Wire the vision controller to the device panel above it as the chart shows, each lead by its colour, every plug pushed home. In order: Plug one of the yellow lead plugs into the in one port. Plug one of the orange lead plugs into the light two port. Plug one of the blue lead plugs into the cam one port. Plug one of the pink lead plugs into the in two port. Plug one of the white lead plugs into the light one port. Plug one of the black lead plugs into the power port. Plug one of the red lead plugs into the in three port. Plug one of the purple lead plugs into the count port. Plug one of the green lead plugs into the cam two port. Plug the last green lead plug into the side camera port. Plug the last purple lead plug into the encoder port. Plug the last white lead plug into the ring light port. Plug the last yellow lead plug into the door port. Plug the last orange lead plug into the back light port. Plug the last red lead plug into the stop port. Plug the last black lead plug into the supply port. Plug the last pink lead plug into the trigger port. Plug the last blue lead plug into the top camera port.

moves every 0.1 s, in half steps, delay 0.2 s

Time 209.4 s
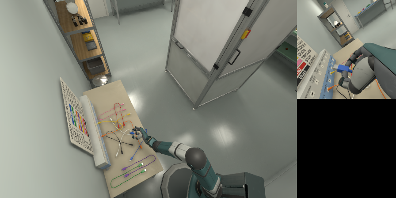C558 R467766335404529497499507600005t517533607i518559609m507545562e555679278

R445566449507480474500
R444566451506478472500
R444564451506478472500
R446564451507478474500
R447562452508478477500
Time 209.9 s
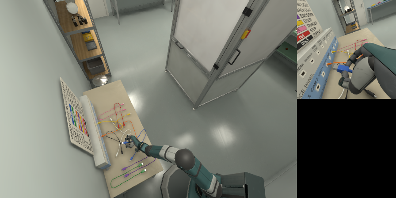C558 R452785321417552482482504598005t517533607i518559609m507545562e544687278

R449558458507480480500t502512494i503486490
R453552463504484483500
R456546466502486488500
R459540473501490493500
R463534478501494497500
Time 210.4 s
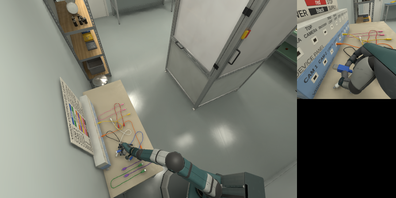C558 R439802309432568472465503594005t517532607i518559608m507545562e534698276

R472526483500496500500
R478518487498498501500
R484514491
R487510494499500503500
R493506499
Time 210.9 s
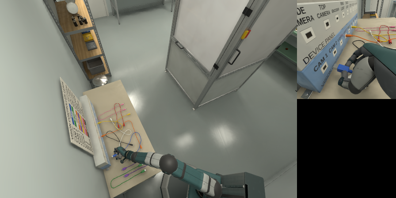C558 R431809304435569469461504592005t517532607i518559608m507545562e529705275

hold
hold
hold
R488504496506494493500t502518490i504482487
R477506492510488487500t502520489i504480486
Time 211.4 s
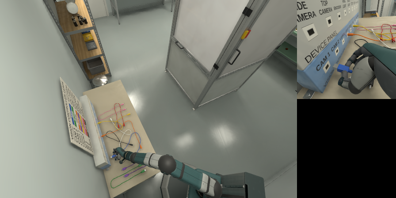C558 R430810304434569469460504592005t517532607i518559608m507545562e528706275

R484506493507490491500t502521488i504480485
hold
hold
hold
R495502498496502501500
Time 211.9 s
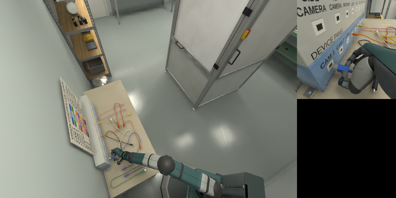C558 R427812303440574468455502589004t517533607i519559608m507545562e527707274

R490502496495504504500
R490502496
R490498496498500501500
R491496495
R494494496
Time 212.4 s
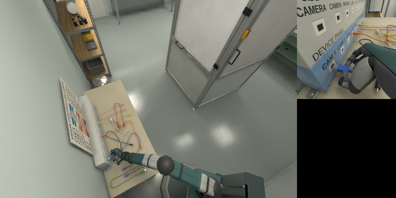C558 R425812302439572467456504590004t517533607i519559608m507545562e526709274

hold
hold
hold
R496496495
R494492491501500502500
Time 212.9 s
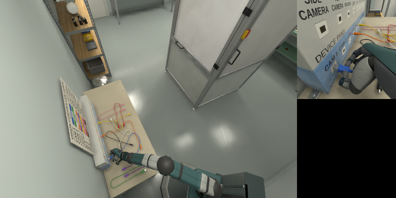C558 R425811301439572467456505590004t516533607i519559608m507545562e526709274

R492492490
R488494492
R486496491500498500500
R483498490
R483498490
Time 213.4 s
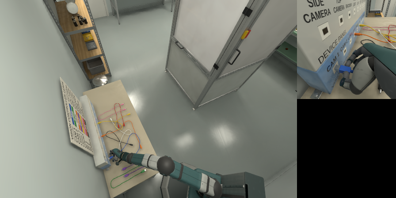C558 R424810300439571466456505590004t513533606i519559608m507545562e526708273

R483498490501498502500t508520489i504479485
R486498491
hold
hold
R494498496
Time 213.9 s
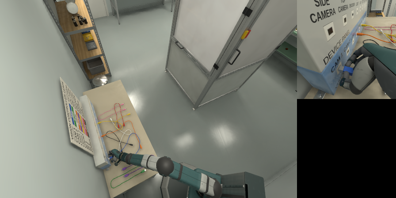C558 R422810299439571466456505589004t514533607i518559608m507545562e525709273

hold
hold
R496500500
R498500501500500500500
hold
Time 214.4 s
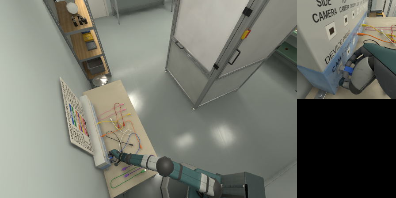C558 R422810299439571466455505589005t516533607i518559608m507545562e525709272

hold
R505500502
R510500504500502500500
R516500509
R516500509500502500500
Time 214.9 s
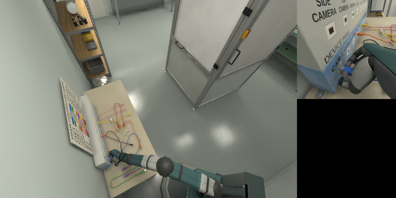C558 R423811299438571466456505590005t518532607i518558608m507545562e526709273

R510500504
hold
hold
hold
hold
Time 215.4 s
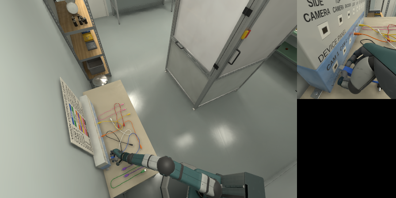C558 R425811300438571467457505590005t518532607i518558608m507545562e526708273

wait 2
R506500504
R511500506500502500500
R516498509
R521498509500502500500
R531494513500504500500
R540490519500506500500
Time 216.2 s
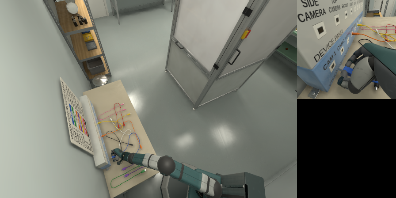C558 R428810302438571467458504591004t519532607i518558608m507545562e528706274

R548482524500506500500
R556476527499508498500
R564468531499510498500
R571464536500512500500
R576464539500512500500
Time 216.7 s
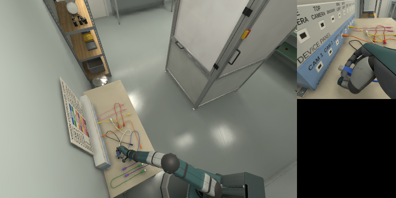C558 R440806308436571471463505593004t519532607i518558608m507545562e535697276

R578464540500512500500
R581466541500514500500
R582468543500514500500
R582472545499514498500
R584474544499516498500
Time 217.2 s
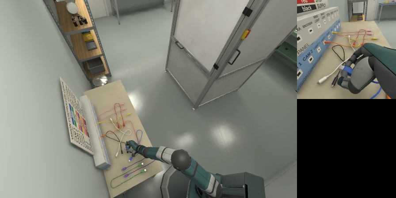C558 R461796319432571479475505597004t519532607i518558608m507545562e547685278

R586476543500516500500t502521487i505480486
R584480544500516500500
R584484544499518498500
R582488543499518498500
R571492538500516500500
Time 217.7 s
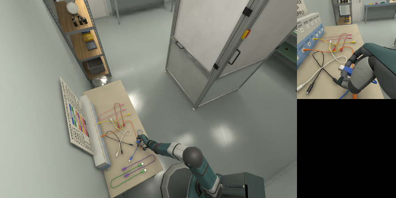C558 R483790330430571489490505599005t519532607i518558608m507545562e560677280

R561494534502514499500
R550496528502510499500
R539498521499508498500
R522500513500506500500
R509502505500502500500
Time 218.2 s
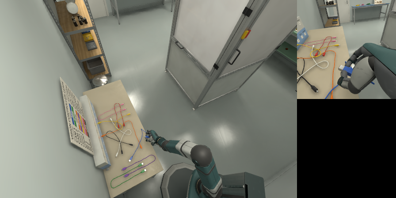C558 R499788339430571498502505600005t519532607i518558608m507545562e567674281

hold
hold
B500500501
B500500508
B500500520
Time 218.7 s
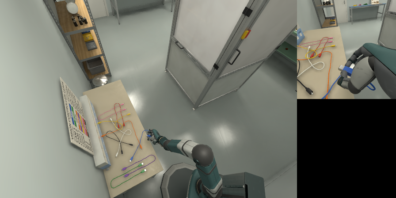C558 R501788340430571499504505600005t519532607i518558608m507545562e567674281

B500500535
R499498498t501522487 B500500549
B500500560
R499500498 B500500567
B500500572
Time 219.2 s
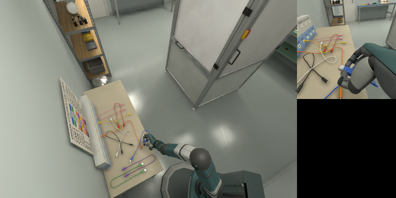C558 R488788323430571489489505599005t518532608i518558608m507545562e562674274

B500500574
B500500572
B500500567
B500500560
B500500550
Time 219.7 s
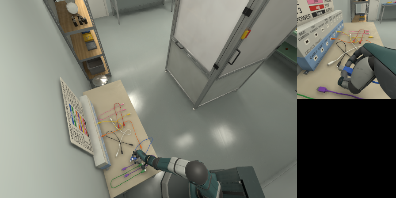C558 R471788288436571471464505593005t518532608i518558608m507545562e555674260

B500500537
B500500523
R501500502 B500500509
hold
hold
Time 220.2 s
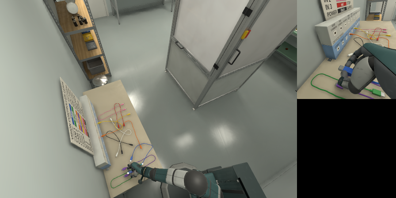C558 R467788270440571464453505588005t518532608i518558608m507545562e554674253

hold
R500500500 B500500500
hold
R501498504
R508496514500504500500
R517492526500506500500
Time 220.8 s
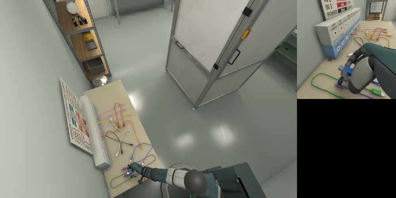C558 R467788271440571464453505588005t518532608i518558608m507545562e554674253

R524488540500510500500
R529486551500512500500
R534486564500516500500
R540486572500518500500
R544488579500520500500
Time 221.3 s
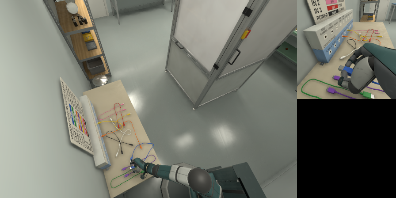C558 R473785282436571470462505592005t518532608i518558608m507545562e559672256

R548492582500520500500
R547496585500522500500t501522486
R547500587502522499500
R549504586502520499500
R549508586502520499500
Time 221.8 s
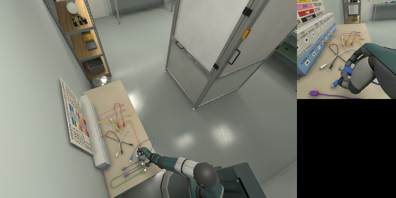C558 R485783304432571482480505598005t518532608i518558608m507545562e565670261

R548510582500520500500
R544514577500520500500
R538514569500516500500
R534514558500514500500
R529512545500510500500
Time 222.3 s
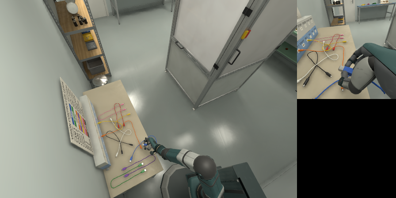C558 R495786325430571494497505600005t517532608i518559609m507545562e566673269

R522510534502508499500
R513506521
hold
hold
hold
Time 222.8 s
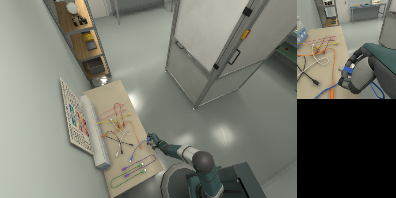C558 R500788332430571499503504600005t517532608i518559609m507545562e566674273

B500500501
B498500509
B495500522
B491500537
R501500497 B488499550
R499500498 B486499561
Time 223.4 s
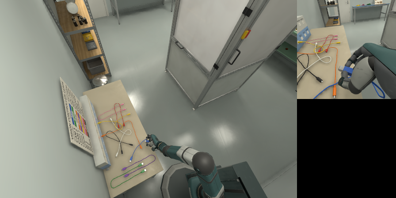C558 R497788326430571495497504600005t517532608i518559609m507545562e566674271

R499500498 B485499568
B484499572
B483499574
B483499572
B484499567
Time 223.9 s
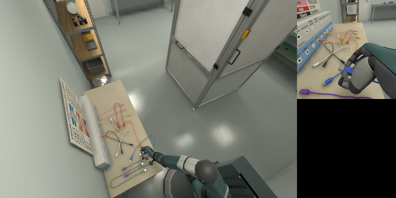C558 R487788296433571477472504596005t517532608i518559609m507545562e568674261

B486499558
B489499548
B492500535
B496500520
R498500501
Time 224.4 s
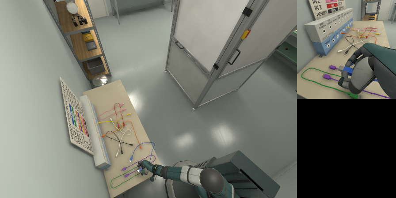C558 R485788272439571464453504588005t517532607i518559609m507545562e572674254

R499500503
hold
hold
hold
hold
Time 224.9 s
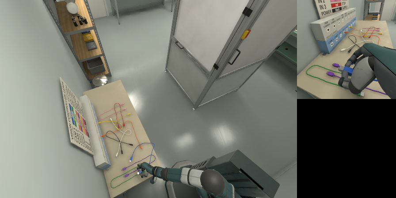C558 R485788271440571464452504588005t517532607i518559609m507545562e572674254

hold
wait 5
B503500497
B513500488
R499500498 B527499474
R497502497 B541499460
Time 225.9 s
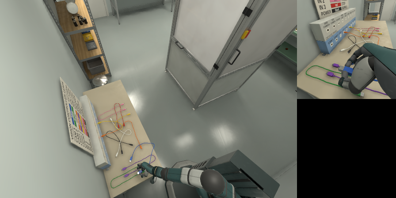C558 R484788272439571464454504588005t517532607i518559609m507545562e570674253

R497502499 B551498451
B558497444
R501500502 B560497441
B559497444
R501500502 B555497448
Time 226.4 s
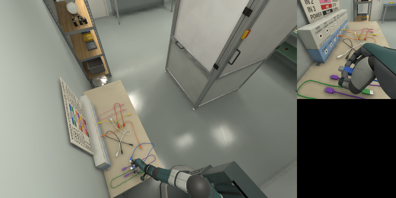C558 R469788281434571477471504596005t517532607i518559609m507545562e550674247

B547498456
B535499467
B521499480
R504498500
R502498499
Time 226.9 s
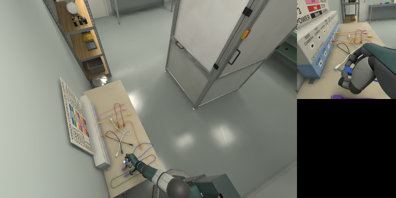C558 R457789291431571487485504599005t517532607i518559609m507545562e533674245

hold
hold
R488502507500498496500
R476502516503494492500
R464506523506490489500
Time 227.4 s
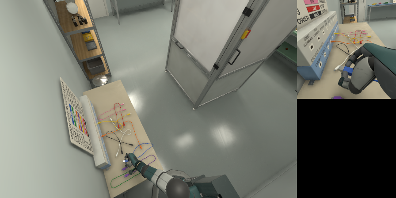C558 R457789291432572486484504599005t517532607i518559609m507545562e533675245

R458510525507488484500
R452518530506486483500
R447524534508484482500
R447534534508484482500
R450544531506486483500
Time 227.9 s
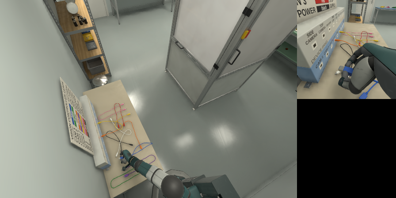C558 R445793298444581483473502596005t517532607i518559609m507545562e526680250

R454548525506488487500
R458548519505490491500
R463546510502492495500
R467540503
R473530498500498500500
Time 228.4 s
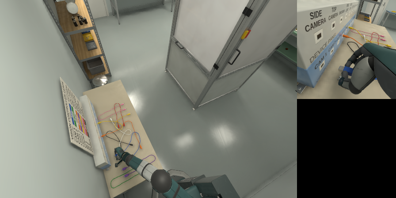C558 R433806304456588481463501593005t517532607i518559609m507545562e516693256

R479520496
R483512494499498503500
R486506493
R491502495
R497500499
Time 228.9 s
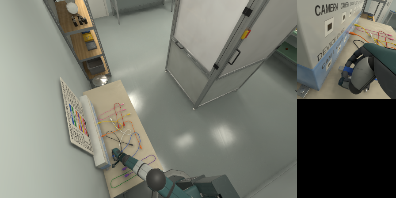C558 R427811303456587480461502592005t517532607i518559609m507545562e511698257

hold
hold
R494498496500500504500
R489496494500502506500
R486496493501502508500
R486496493501500508500
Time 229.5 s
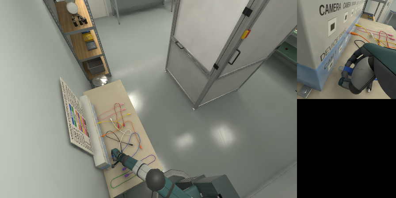C558 R426811302454587480461501592005t517532607i518559609m507545562e511699256

R486498493500500506500
R486500493500500504500
R486500493
R487502494501498502500
hold
